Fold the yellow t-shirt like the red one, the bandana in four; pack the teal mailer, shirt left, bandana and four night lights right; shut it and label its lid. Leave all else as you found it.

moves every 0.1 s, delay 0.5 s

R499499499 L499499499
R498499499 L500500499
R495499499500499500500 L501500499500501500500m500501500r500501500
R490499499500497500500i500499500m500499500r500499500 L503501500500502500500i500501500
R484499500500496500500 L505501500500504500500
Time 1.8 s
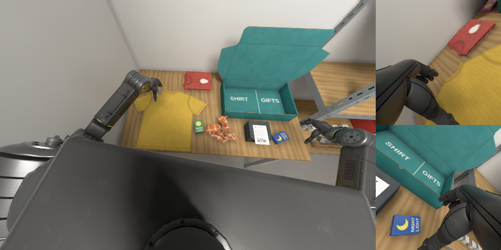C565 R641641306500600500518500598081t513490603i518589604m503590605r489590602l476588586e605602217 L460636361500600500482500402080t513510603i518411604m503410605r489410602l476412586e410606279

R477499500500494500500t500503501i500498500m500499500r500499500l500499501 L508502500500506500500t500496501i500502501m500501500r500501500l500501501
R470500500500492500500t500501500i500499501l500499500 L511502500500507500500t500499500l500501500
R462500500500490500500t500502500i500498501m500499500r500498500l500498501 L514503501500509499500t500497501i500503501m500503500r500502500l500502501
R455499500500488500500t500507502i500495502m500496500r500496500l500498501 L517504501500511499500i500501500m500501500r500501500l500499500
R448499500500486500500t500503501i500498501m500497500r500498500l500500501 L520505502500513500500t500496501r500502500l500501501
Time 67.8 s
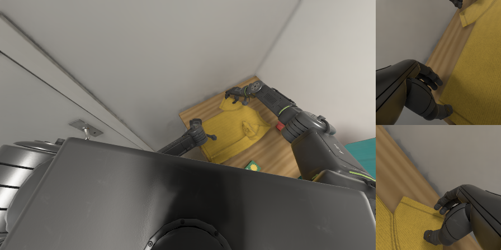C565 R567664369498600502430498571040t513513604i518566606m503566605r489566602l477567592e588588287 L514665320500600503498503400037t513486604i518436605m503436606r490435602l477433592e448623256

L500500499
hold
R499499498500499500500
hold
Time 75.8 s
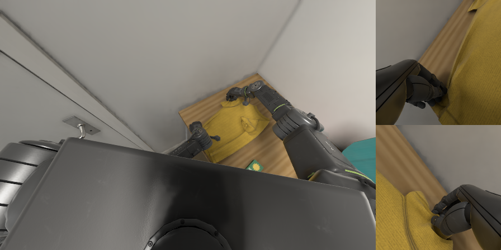C565 R567666370497600502426497568000t513539602i518549606m502546604r489542603l477544591e584589290 L515666316500600503515503401000t512455603i519456606m503461605r490462602l477460592e455623248

L500493499t500511503i499500500m500495501r500497500e508499494
L500495499t500516503i500495500m500493501r500493500l500495500e506499496
Rr501499500 L500496499t500512503i499499500m500494502r500498500l500498500e505499496
L500497499t500516503i499495500m500492502r500494500l500495500e505499496
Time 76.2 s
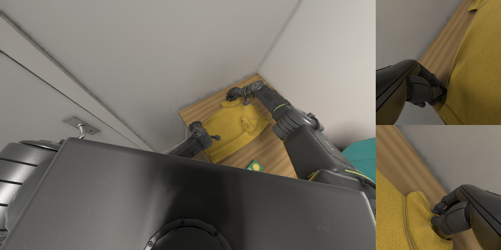C565 R567666370497600502426496568000t513539602i518549606m502546605r489542603l477543591e584589290 L515664316500600501515501401000t512455602i519456606m503460605r490459602l477458592e456623248

L500497498499500500500t500505501i499499500r500498500l500498500e505499496
L500497498t500508500i499494499m500492500r500493500l500494500e505499496
L500497498t500502500i500499500m500497500r500499500l500498500
L500497498t500506500i500494500m500493500r500494500l500493500
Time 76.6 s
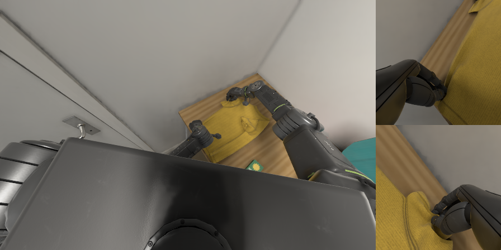C565 R567666370497600502426496568000t513539602i518549606m502546605r489542603l477543591e584589290 L515662316500600499515499401000t513458601i519453606m504459603r490454602l477452592e458623246

L500498497t500502500i500498500m500498500r500498500l500497500
Lt500507500i500493500m500493500r500493500l500493500
L501499497t500511500i500489500m500489500r500490500l500489500
Lt500513500i500488500m500488500r500490500l501490500e504499497
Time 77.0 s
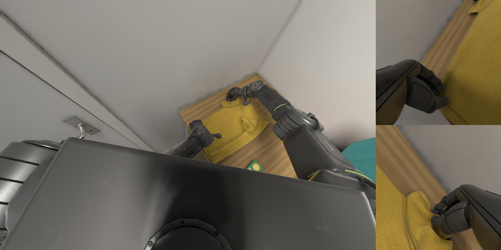C565 R567666370497600502426496568000t513539602i518549606m502546605r490541603l477543591e583589290 L515661316500600499515499401010t513472604i518449605m503450605r490448602l477448592e459623245

Lt500509500r500491500l500492500
Li500496500m500496500r500495500
L499500499
Rm502491496
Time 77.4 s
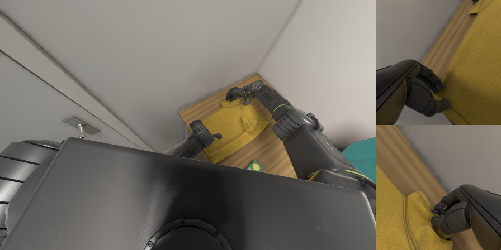C565 R567666370497600502426496568000t513539602i518549606m502546605r490541603l477543591e583589290 L515660315500600499515499401020t512477604i518444605m503444605r490443602l477442592e460623244

hold
L499500500
L498500502
L497500505500501500500t500497500i500501500r500502500l500501500
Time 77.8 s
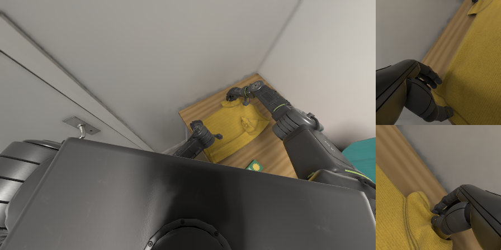C565 R567666370497600502426496568000t513539602i518549606m502546605r490541603l477543591e583589290 L516660315500600499515499401044t512489604i518432605m503432605r490432602l477430592e461622243

L496500509t501492500i500503500m500502500e494502512
L495500511501502500500t500499500i500501500m500500501r500503500l500502499e491503516
L495501510501502500500t500494500i500503500m500502500e489503517
L496502507501502500500t500502500i500501500m500502500r500501500l500501500e490502513
L498504504
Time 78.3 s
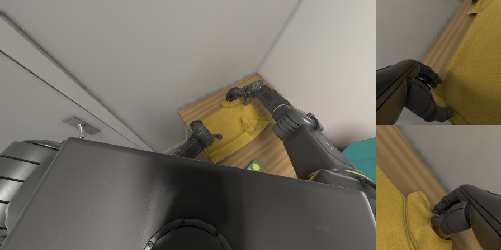C565 R567666370497600502426496568000t514539602i519549606m504546605r490541603l477543591e583589290 L515660315500600499515499401045t512490604i518432605m503431605r490431602l477430592e460622243

L499506501
L500509500
L499510499
L499510499
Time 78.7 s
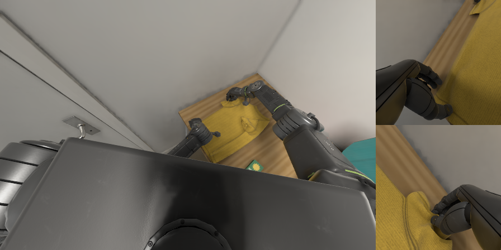C565 R567666370497600502426496568000t514539602i519549606m504546605r490541603l477543591e584588289 L514660318500600499513499401038t513484605i518434606m503433605r490434602l477432591e458623247

L499507499
hold
hold
hold
